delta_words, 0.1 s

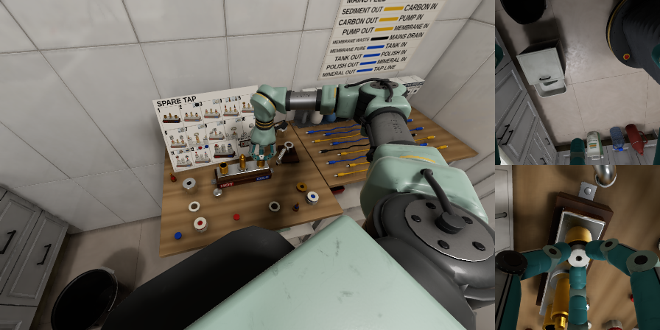R 56 539 496, 0 100 0, -1 0 -100, 17, tips 0 -16 146, 16 8 147, -14 8 146. L -495 313 -8, 0 100 0, 85 0 53, 142, tips 0 82 147, 71 -41 147, -71 -41 147. Base. Head -32 50. Camera 651, 0 77 64, 100 0 0

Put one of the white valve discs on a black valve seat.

R down 1 close 2t500501500i500500501m500501500 L away 1 B500500500
